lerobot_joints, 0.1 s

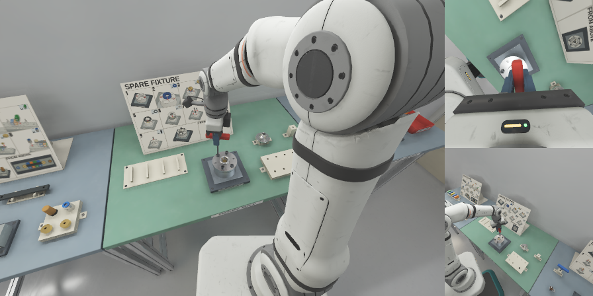R joints -24 8 117 0 55 -59, 446 168 1016, 0 0 -100, 99 -13 0, 17. Torso joints 462. Camera 1 150 1489, 65 0 -76, 0 -100 0
{"j1.pos": -23.5, "j2.pos": 8.5, "j3.pos": 116.8, "j4.pos": 0.0, "j5.pos": 54.7, "j6.pos": -58.9, "grip.pos": 16, "t1.pos": 461.6}

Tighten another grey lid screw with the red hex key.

{"j1.pos": -23.4, "j2.pos": 8.8, "j3.pos": 116.3, "j4.pos": 0.3, "j5.pos": 55.2, "j6.pos": -31.7, "grip.pos": 0, "t1.pos": 461.6}
